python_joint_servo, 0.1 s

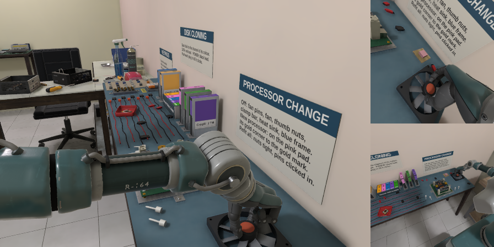R joints 78 64 -85 68 99 -46 -19, 637 -426 30, 0 0 -100, 96 30 0, 34, tips 15 24 124, 24 73 125, 6 73 124, -10 40 62, -21 39 56. Torso joints 606. Base. Camera 371 -772 429, 34 86 -38, 93 -37 -1
arm.servo_j([1.354, 1.125, -1.485, 1.180, 1.721, -0.811, -0.338])
arm.gripper.move(0.034)
arm.move_thumb(0.015, 0.024, 0.124)
arm.move_index(0.024, 0.073, 0.125)
arm.move_middle(0.006, 0.073, 0.124)
arm.move_ring(-0.010, 0.040, 0.062)
arm.move_little(-0.021, 0.039, 0.056)
torso.move(0.606)
base.move(0.000, 0.000, 0.000)

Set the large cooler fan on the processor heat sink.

arm.servo_j([1.368, 1.131, -1.481, 1.190, 1.714, -0.827, -0.328])
arm.gripper.move(0.019)
arm.move_thumb(0.016, 0.042, 0.119)
arm.move_index(0.023, 0.062, 0.123)
arm.move_middle(0.006, 0.063, 0.122)
arm.move_ring(-0.010, 0.040, 0.059)
arm.move_little(-0.020, 0.039, 0.055)
